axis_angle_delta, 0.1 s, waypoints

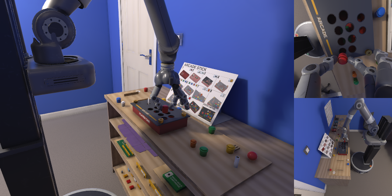R 477 -83 140, 0 0 -100, 94 -34 0, 28, tips 0 -28 176, 30 99 175, 0 24 178, -30 98 174. Base. Camera -5 -688 477, 49 79 -36, 85 -53 1

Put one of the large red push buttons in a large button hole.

position: 3.1 9.6 -0.5; rotation: 0.18 0.91 0.38 0.3; gripper: 1.4; thumb: 0.0 0.9 -0.3; index: 0.0 -0.4 0.1; middle: 0.0 -1.5 -0.4; ring: 0.0 -0.4 0.2
